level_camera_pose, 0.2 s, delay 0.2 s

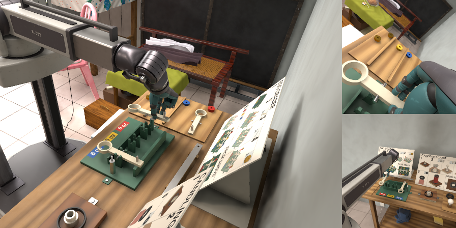R 4 543 698, -6 99 -13, 45 15 88, 15, tips 15 32 121, 23 62 123, 7 62 122, -8 28 65, -17 31 57. Base. Camera 658, 6 61 79, 100 -9 0
R501636424494599487545515588015t500500500i500500500m500500500r500500500l500500500 B500500500

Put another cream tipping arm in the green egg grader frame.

R491638404489597479543524587001t502514495i499494499m500493498r500500498
